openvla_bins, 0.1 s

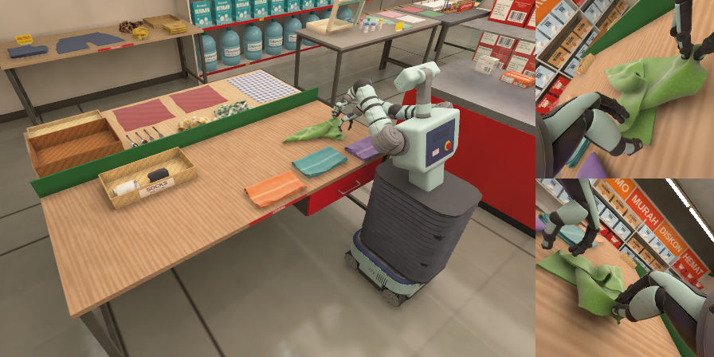R 429 -395 2042, -33 87 36, -79 -5 -60, 0, tips 16 32 105, 19 45 106, 6 44 105. L 466 -298 1937, 0 77 64, 98 -12 15, 38, tips 12 -14 104, 17 -65 105, 3 -65 105. Base. Camera 1814, 0 -77 -64

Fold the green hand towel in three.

128 128 128 128 128 128 0 128 128 128 128 128 128 128 128 128 128 128 128 128 128 128 121 128 128 128 128 128 128 128 128 128 128 128 128
